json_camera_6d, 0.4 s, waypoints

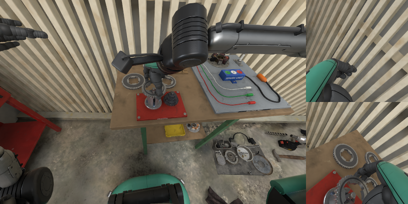R 3 -52 371, 1 59 81, -36 -75 55, 77, tips 15 3 125, 24 94 126, 6 94 125, -10 43 56, -22 42 51. L -321 -185 278, 45 -44 78, 87 39 -29, 96, tips 15 12 123, 21 -106 124, 4 -106 125, -13 -107 122, -28 -104 102. Base. Camera 1199, 3 -60 -80
{"right": {"position": [0.003, -0.052, 0.371], "rotation": [-0.934, 0.293, -0.205, -0.358, -0.754, 0.551], "gripper": 0.077, "thumb": [0.015, 0.003, 0.125], "index": [0.024, 0.094, 0.126], "middle": [0.006, 0.094, 0.125], "ring": [-0.010, 0.043, 0.056], "little": [-0.022, 0.042, 0.051]}, "left": {"position": [-0.321, -0.185, 0.278], "rotation": [0.177, -0.809, -0.560, 0.873, 0.392, -0.289], "gripper": 0.096, "thumb": [0.015, 0.012, 0.123], "index": [0.021, -0.106, 0.124], "middle": [0.004, -0.106, 0.125], "ring": [-0.013, -0.107, 0.122], "little": [-0.028, -0.104, 0.102]}, "base": [0.000, 0.000, 0.000]}

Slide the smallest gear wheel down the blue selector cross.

{"right": {"position": [0.003, -0.047, 0.377], "rotation": [-0.933, 0.295, -0.205, -0.359, -0.752, 0.552], "gripper": 0.062, "thumb": [0.015, 0.024, 0.124], "index": [0.023, 0.087, 0.127], "middle": [0.006, 0.081, 0.124], "ring": [-0.010, 0.043, 0.056], "little": [-0.021, 0.041, 0.051]}, "left": {"position": [-0.321, -0.185, 0.278], "rotation": [0.177, -0.809, -0.561, 0.874, 0.391, -0.289], "gripper": 0.096, "thumb": [0.015, 0.012, 0.123], "index": [0.021, -0.106, 0.124], "middle": [0.004, -0.106, 0.125], "ring": [-0.013, -0.107, 0.122], "little": [-0.028, -0.104, 0.102]}, "base": [0.000, 0.000, 0.000]}
